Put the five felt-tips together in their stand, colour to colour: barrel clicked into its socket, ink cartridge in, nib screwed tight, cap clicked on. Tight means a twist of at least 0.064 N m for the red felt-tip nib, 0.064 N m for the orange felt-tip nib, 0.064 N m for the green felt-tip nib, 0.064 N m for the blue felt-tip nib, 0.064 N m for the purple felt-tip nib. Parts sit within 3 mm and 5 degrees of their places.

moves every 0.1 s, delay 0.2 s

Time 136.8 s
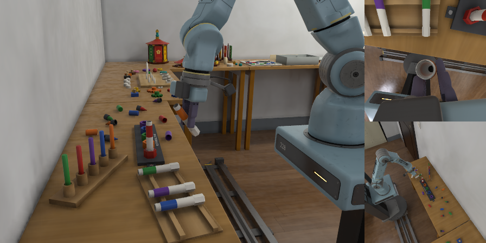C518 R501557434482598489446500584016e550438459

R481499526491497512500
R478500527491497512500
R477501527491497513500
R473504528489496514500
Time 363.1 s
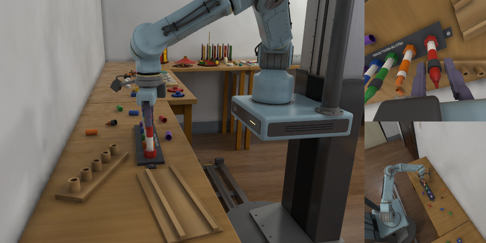C518 R476561453500600500515500401030e549475463

R494500497500448500500
R495501495500448500500
R497500495500447500500e494498504
R498499494500446500500e495498504
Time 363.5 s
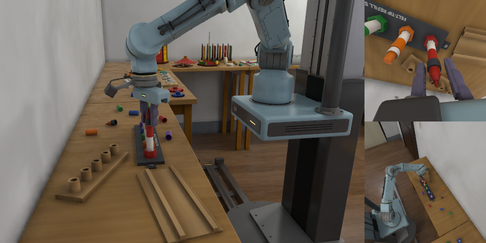C518 R473561452500600500574500433030e546474465

R499500493500446500500e494497505
R500500493500445500500e494496506
R502500493500445500500e495495506
R503500494500446500500e496495506
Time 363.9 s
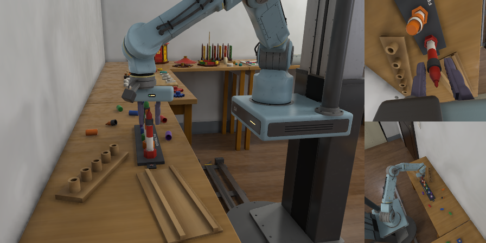C518 R473561449500600500600500509030e544473467

R503500495500446500500
R505499496500446500500
R505500498500455500500
R505500502500468500470
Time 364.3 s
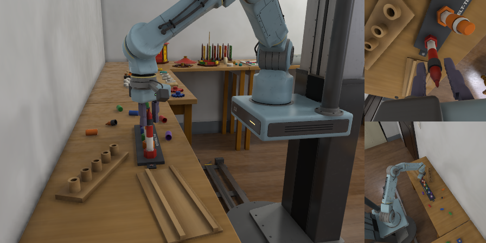C518 R474561446500600500552500585030e541470471

R503500502500481500500
hold
R500500500
hold
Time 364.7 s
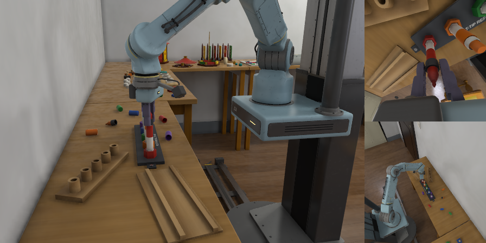C518 R476561447500600500523500597020e541468473

hold
hold
hold
R499501501500513500500
R498501501500528500500
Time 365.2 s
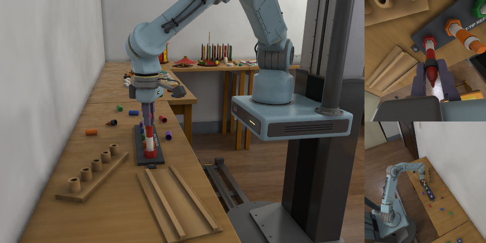C518 R476561447500600500523500597019e541468473

R497501502500541500500
R497501503500549500500
R497501504500552500500
R498502504500553499500e507511488
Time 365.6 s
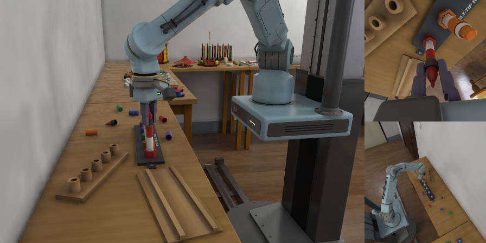C518 R475561448500600500564500576019e542469471

R499502505500552499500e508511488
R500502505500553499500
R501502505500554499500
R502502504500554499500
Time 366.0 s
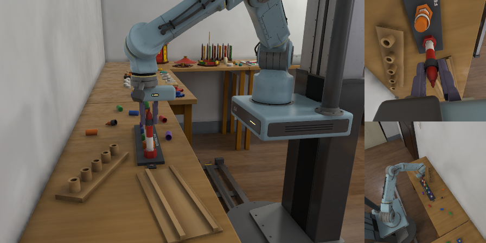C518 R474561450500600499600500498019e545473466

R503502504501552499500
R504502503500552499500
R504502503500551500500
R505502502500550500500
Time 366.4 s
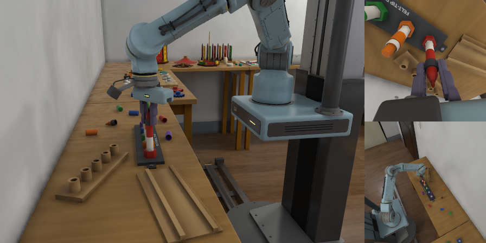C518 R474561451500600500575500434019e547475464

R505502501500551499500
R505502501500551499500
R505502500500551500500e508506493
R505502499500550500500e508507493
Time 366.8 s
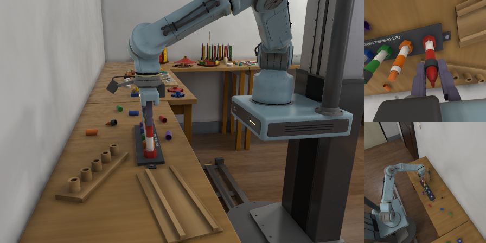C518 R476561452500600500508500400019e550476462

R505502498500550500500e506506494
R504502497500548500500e506505495
R504502497500548500500e505506495
R503502496500549500500
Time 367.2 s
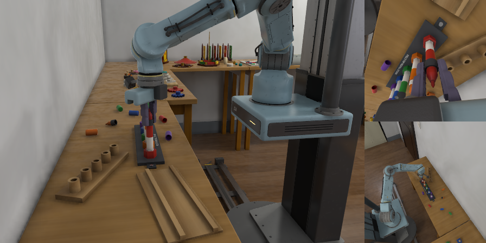C518 R478561452500600500437500422019e553478460

R502502496500548500500
R501502496500548499500
R501502496500543499500
R500502497500536500500
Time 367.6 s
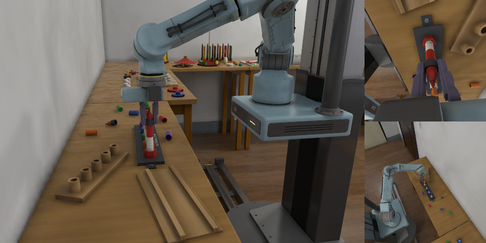C518 R479561450500600500401500484019e555480458

R500502497501529500500
R500502498501523499500
R500502499500517500500
R500502499500513500500
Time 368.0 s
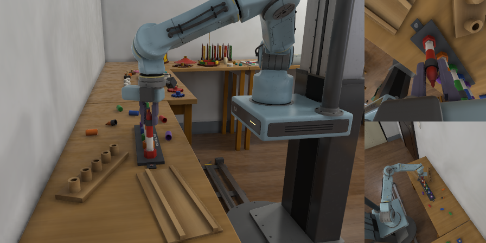C518 R478561449500600500406500534019e555481457

R500502499500508499500
R500502500
hold
hold
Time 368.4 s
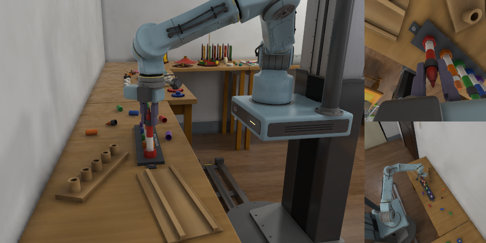C518 R478561448500600500413500549019e555482457

R500502500500497500500
R500501500500493500500
hold
R500501500500497500513
hold
